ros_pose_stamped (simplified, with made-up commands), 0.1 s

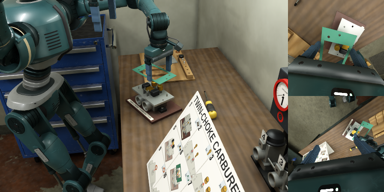R 390 -148 411, 0 0 -100, 0 100 0, 110. L 508 37 145, -2 2 -100, -53 -85 -1, 95. Base. Camera 738 -925 674, -25 80 -54, 96 26 -5
right_pose: {position: {x: 0.3896, y: -0.1476, z: 0.4108}, orientation: {x: 0.000, y: 1.000, z: 0.000, w: 0.000}}
right_gripper: {position: 0.1100}
left_pose: {position: {x: 0.5077, y: 0.0368, z: 0.1454}, orientation: {x: -0.961, y: 0.277, z: 0.013, w: 0.009}}
left_gripper: {position: 0.0951}
base: {forward: 0.0000, left: 0.0000, turn_left: 0.000}

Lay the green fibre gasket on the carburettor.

right_pose: {position: {x: 0.3895, y: -0.1475, z: 0.4108}, orientation: {x: 0.000, y: 1.000, z: 0.000, w: 0.000}}
left_pose: {position: {x: 0.5070, y: -0.0027, z: 0.1414}, orientation: {x: -0.942, y: 0.335, z: 0.007, w: 0.009}}
left_gripper: {position: 0.0892}
base: {forward: -0.0002, left: 0.0002, turn_left: 0.000}
